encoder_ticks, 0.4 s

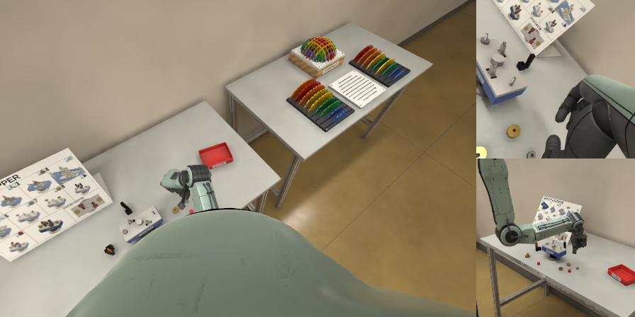R joints -11 1 97 26 -71 -48, 514 182 107, 1 0 -100, 57 82 0, 13, tips 22 34 129, 24 79 131, 8 53 90, -13 49 79. Torso joints 842. Base. Camera 99 -10 988, 53 -8 -85, -15 -99 0
1928,2054,3151,2349,1241,1507,13,22,34,129,24,79,131,8,53,90,-13,49,79,842,0,0,2048

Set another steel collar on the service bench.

1788,2031,3240,2274,1230,1668,13,22,34,129,24,79,131,8,53,90,-13,49,79,842,0,0,2048
